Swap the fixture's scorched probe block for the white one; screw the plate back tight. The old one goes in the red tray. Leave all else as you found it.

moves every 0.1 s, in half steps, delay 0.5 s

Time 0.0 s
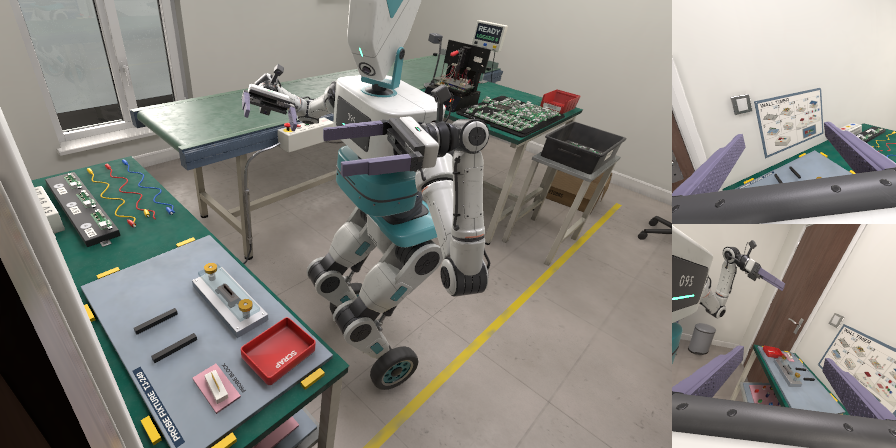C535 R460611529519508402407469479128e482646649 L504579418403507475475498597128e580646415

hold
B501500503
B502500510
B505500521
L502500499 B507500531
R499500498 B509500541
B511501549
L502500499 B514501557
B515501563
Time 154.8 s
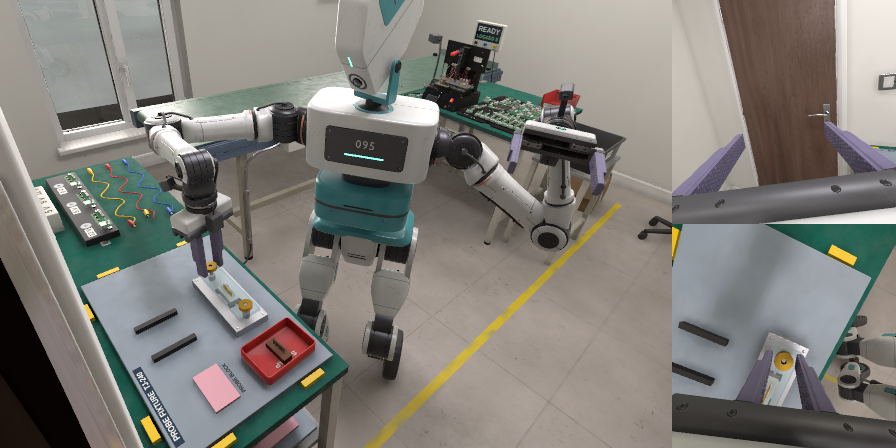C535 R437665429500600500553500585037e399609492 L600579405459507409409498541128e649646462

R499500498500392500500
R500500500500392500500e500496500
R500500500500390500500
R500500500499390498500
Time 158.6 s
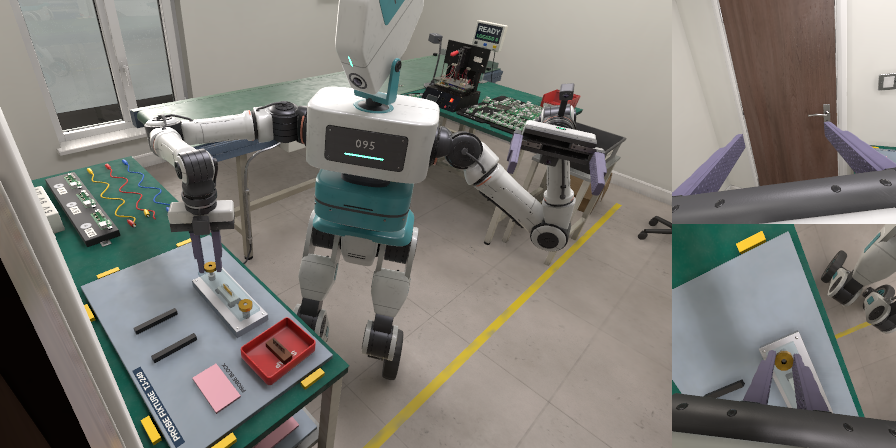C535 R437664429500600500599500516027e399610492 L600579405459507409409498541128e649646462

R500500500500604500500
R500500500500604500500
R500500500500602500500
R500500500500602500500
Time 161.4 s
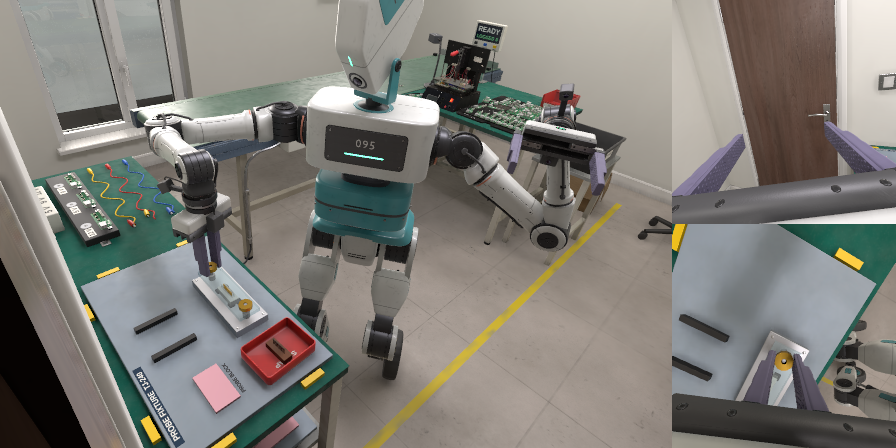C535 R437665429500600500554500584027e399610492 L600579405459507409409498541128e649646462

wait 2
R500500500500492500500
R500500500500454500500
R500500500500412500500e498492501
R500500500500394500500
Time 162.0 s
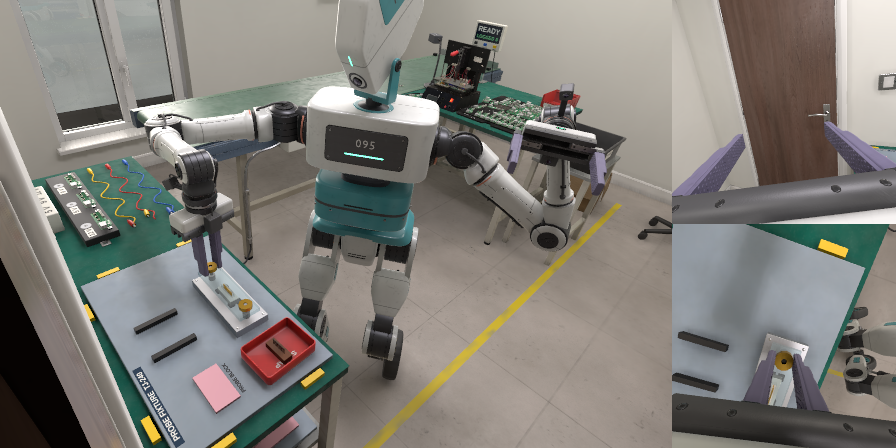C535 R437665429500600500561500579027e399610492 L600579405459507409409498541128e649646462

R500498500500392500500
R500500500500392500500
R500500500500390500500
R500500500500390500500
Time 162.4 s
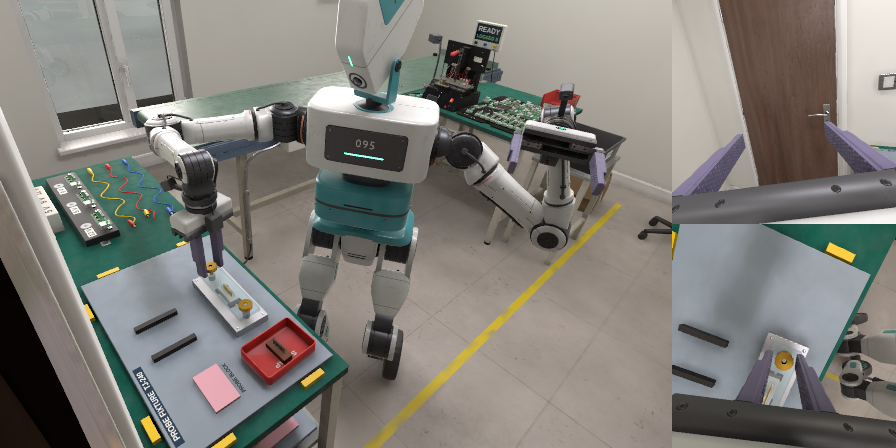C535 R437665429500600500549500587037e399610492 L600579405459507409409498541128e649646462

R500500500498392501500
R500500500498392501500
R500500500500390500500e500496500
R500500500502390499500
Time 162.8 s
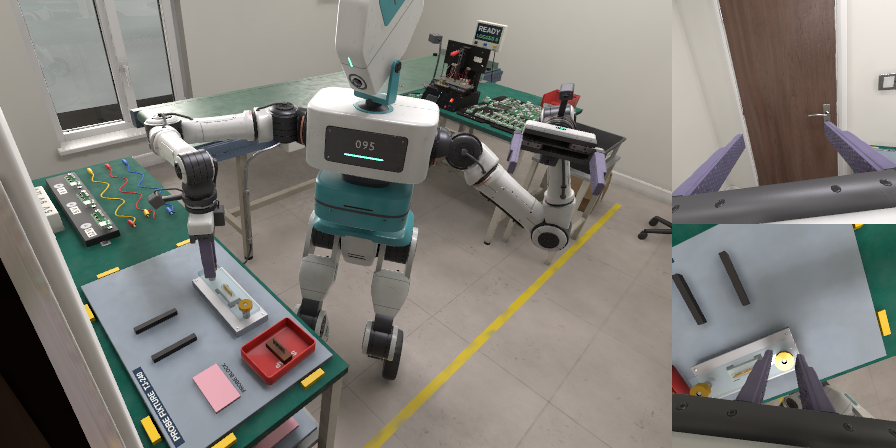C535 R437665429500600500469500595037e399609492 L600579405459507409409498541128e649646462

R500500500500392500500
R500500500500392500500
R500500500500390500500
R500500500500390500500
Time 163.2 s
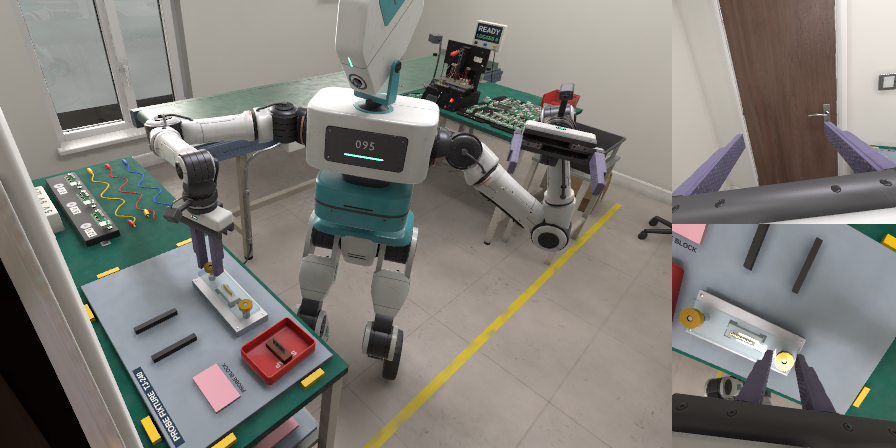C535 R437665429500600500409500541037e399610492 L600579405459507409409498541128e649646462

R500500500500390500500e500494500
R500500500500392500500
R500500500500392500500
R500502500500390500500
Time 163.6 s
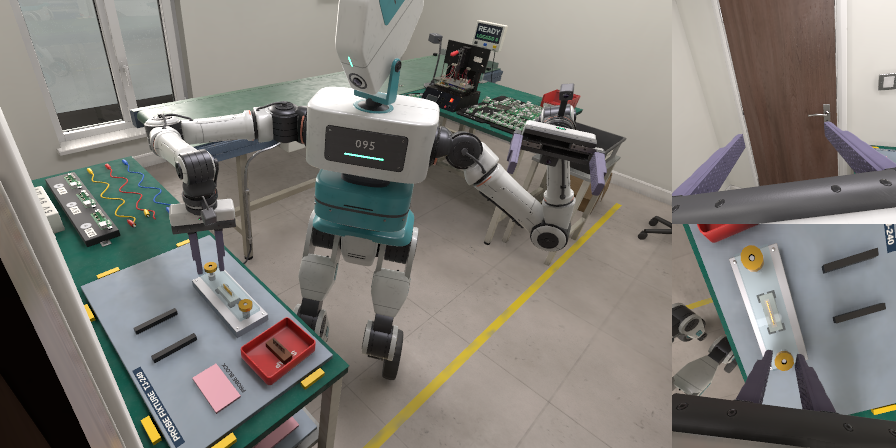C535 R437665429500600500409500460037e399610492 L600579405459507409409498541128e649646462

R500500500500390500500
R500500500500392500500
R500500500500392500500
R500500500500390500500e498492501
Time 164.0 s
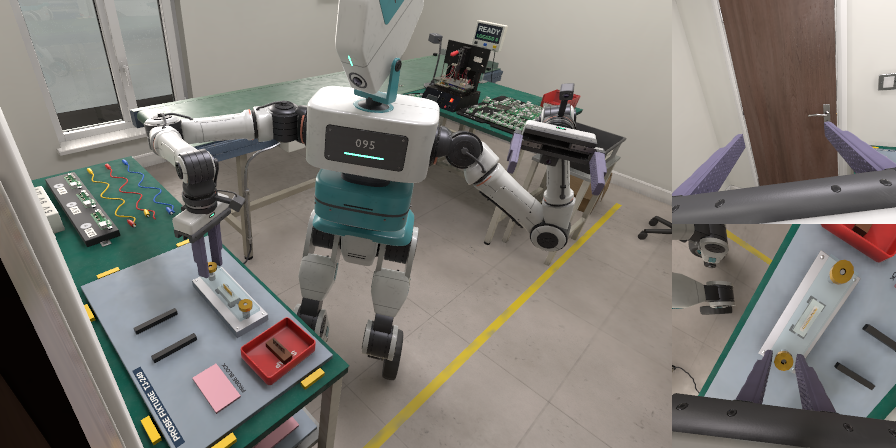C535 R437665429500600500469500405037e399609492 L600579405459507409409498541128e649646462

R500500500500390500500
R498498501501392502500
R498500501501398502500
R499500498500436500500
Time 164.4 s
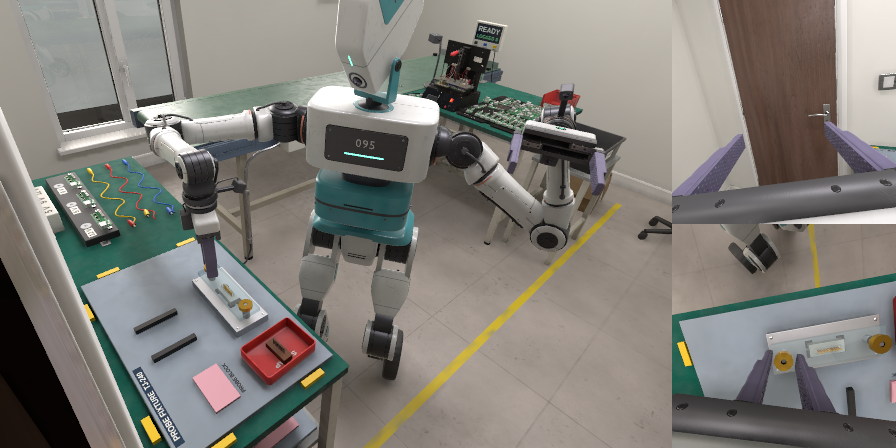C535 R437665429500600500550500413037e399610492 L600579405459507409409498541128e649646462

hold
hold
hold
R500500500500500500483
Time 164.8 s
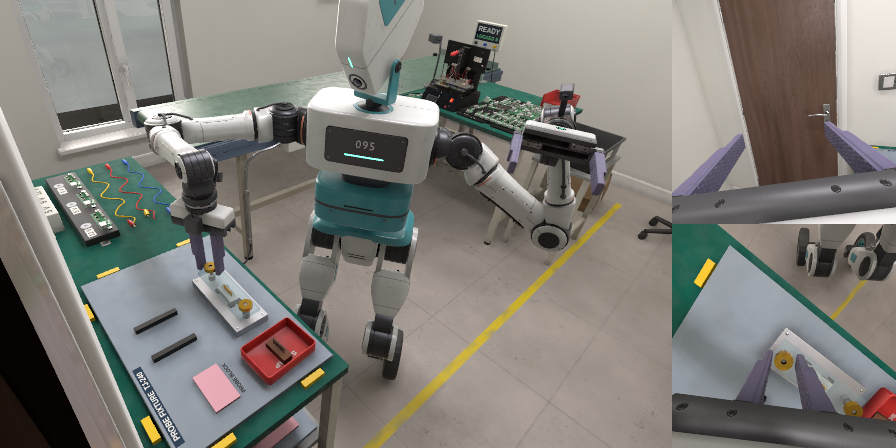C535 R437665429500600500598500479037e399609492 L600579405459507409409498541128e649646462

hold
hold
R500500500
hold
hold
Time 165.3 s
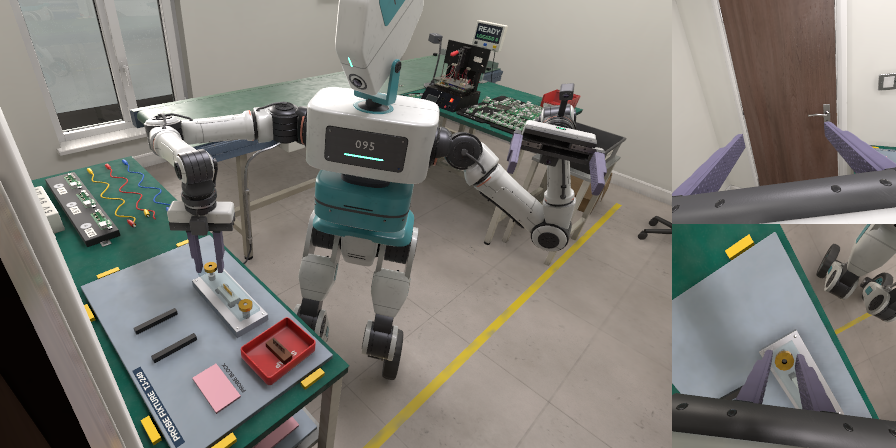C535 R437665429500600500600500507037e399610492 L600579405459507409409498541128e649646462

R500500500500526500490
R500500500500570500500
R500500500500598500500
R500500500500608500500
R500500500500610500500
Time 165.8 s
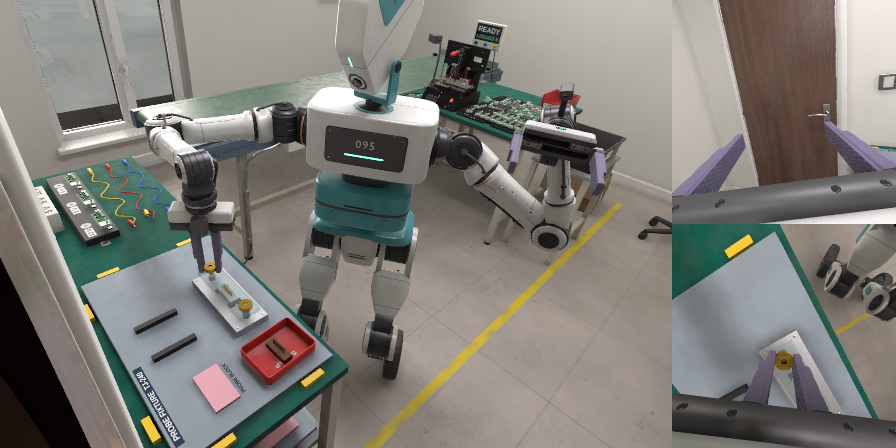C535 R437665429500600500600500507027e399610492 L600579405459507409409498541128e649646462

R500500500500608500500e500494500
R500500500500608500500
R500500500500610500500
R500500500500610500500
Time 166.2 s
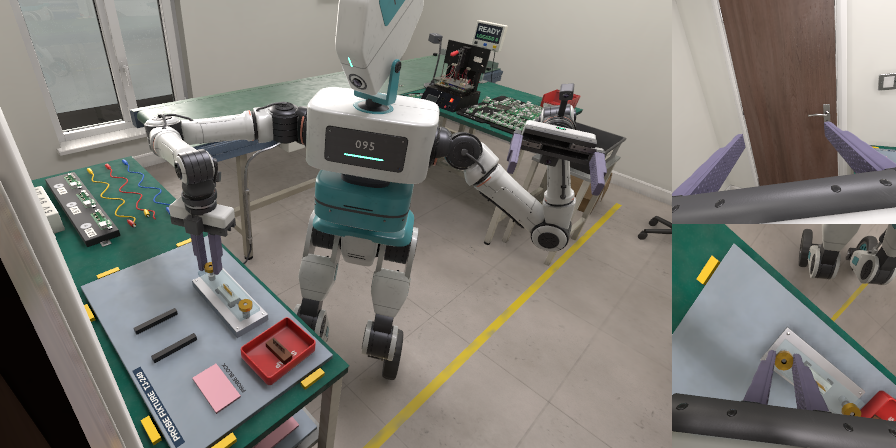C535 R437665429500600500593500463027e399610492 L600579405459507409409498541128e649646462

R500500500500610500500
R500500500500610500500
R500500500500610500500e498492501
R502500499500608500500
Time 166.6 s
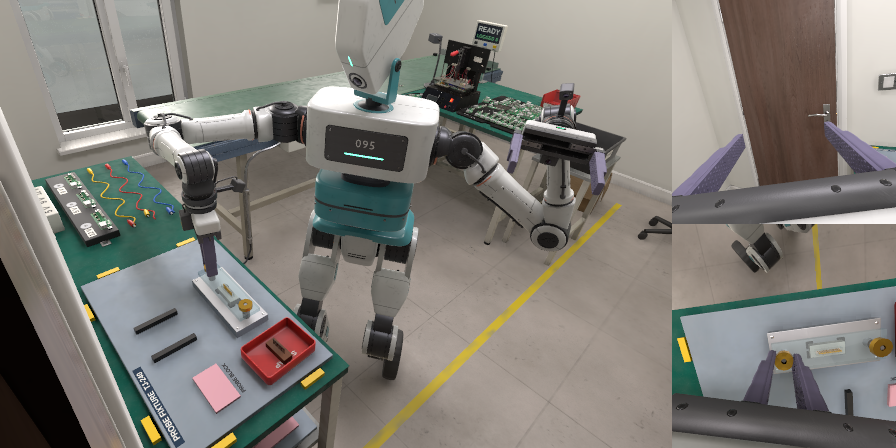C535 R437665429500600500535500406027e399609492 L600579405459507409409498541128e649646462

R502500499500608500500
R500500500500610500500
R500500500500610500500
R499500498500610500500
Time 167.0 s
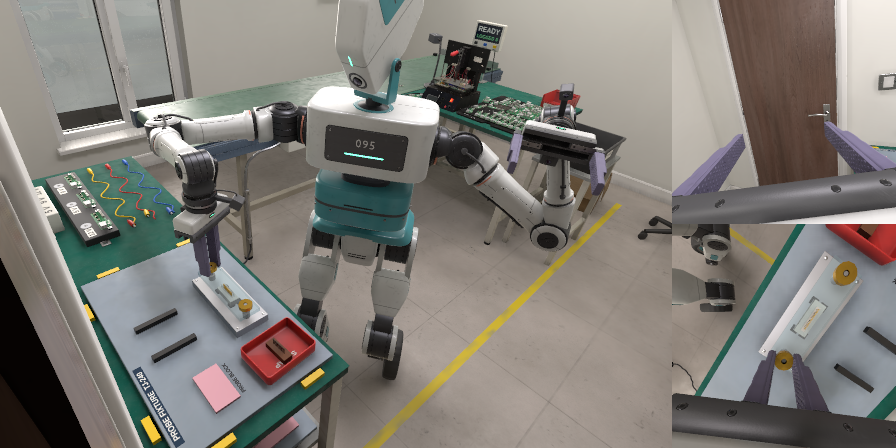C535 R437665429500600500453500412027e399610492 L600579405459507409409498541128e649646462

R499500498500610500500
R499500498500608500500
R499500498500608500500e500496500
R499500498500610500500
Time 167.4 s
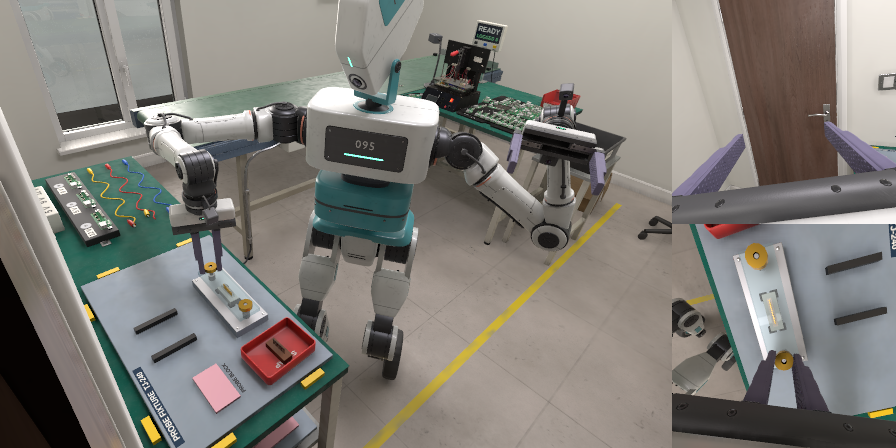C535 R437665429500600500403500475027e399609492 L600579405459507409409498541128e649646462

R499500498500610500500
R499500498500610500500
R499500498500610500500
R499500498500610500500e498494501
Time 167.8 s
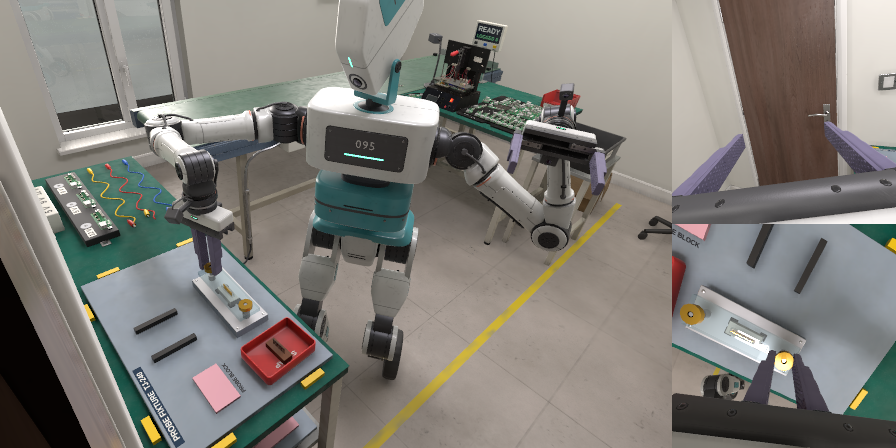C535 R437665429500600500417500555027e399610492 L600579405459507409409498541128e649646462

R499500498500610500500
R500500500500584500500
R500500500500540500500
hold
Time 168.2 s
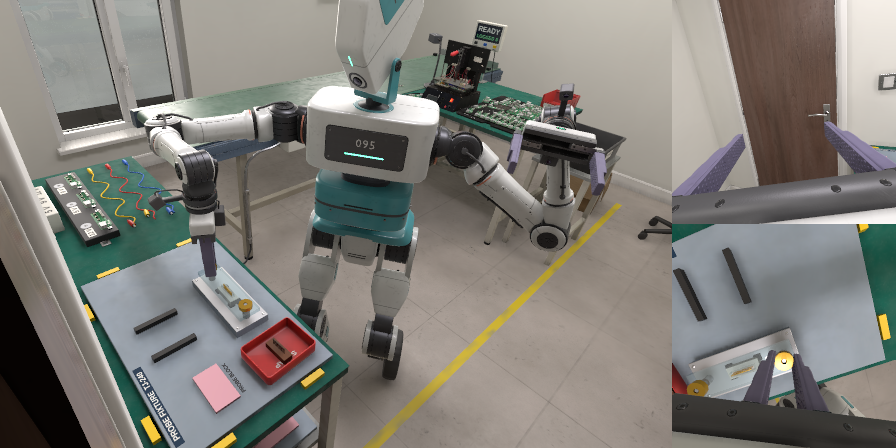C535 R437665429500600500486500599027e399610492 L600579405459507409409498541128e649646462

hold
R500500500500500500510
hold
hold
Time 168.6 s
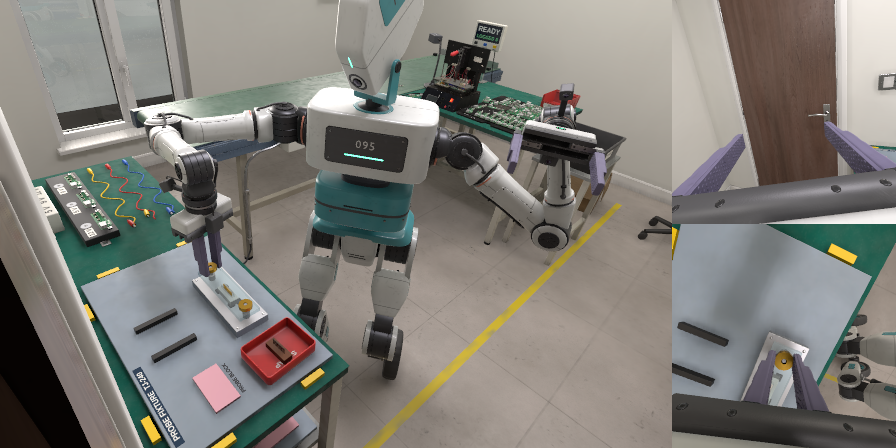C535 R437665429500600500558500581027e399609492 L600579405459507409409498541128e649646462

hold
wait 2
R500500500500492500500
R500500500500452500500
R500500500500412500500
